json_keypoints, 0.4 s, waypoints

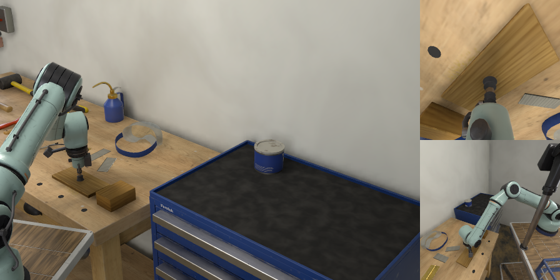R 139 597 890, 0 0 -100, -51 86 0, 40. Camera 955 -852 1795, -23 87 -43, 97 25 -1
{"arm": {"points": [139.3, 597.0, 1009.7, 154.4, 571.4, 889.7, 123.8, 623.0, 889.8]}}

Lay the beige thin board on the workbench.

{"arm": {"points": [139.5, 597.4, 1048.5, 154.5, 572.0, 928.4, 124.0, 623.7, 928.6]}}
